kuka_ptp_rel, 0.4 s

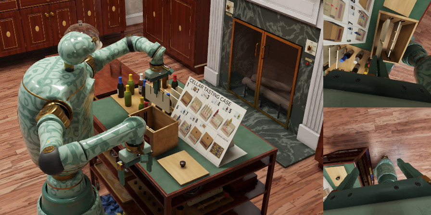R joints 126 75 -104 114 -121 121 -137, 420 -382 1040, 0 0 -100, -72 -70 0, 110. L joints 106 57 -81 118 144 -126 61, 429 254 1043, 0 1 -100, -72 -70 -1, 4. Torso joints 286. Base. Camera 635 -1608 2072, -8 85 -51, 100 10 0

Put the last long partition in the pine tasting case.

R: PTP_REL {A1 0.01, A2 -0.04, A3 0.01, A4 0.03, A5 0.00, A6 0.02, A7 0.05}
L: PTP_REL {A1 -1.75, A2 -6.26, A3 -1.27, A4 -0.56, A5 -4.09, A6 3.45, A7 3.99}
L: GRIP(0.3)
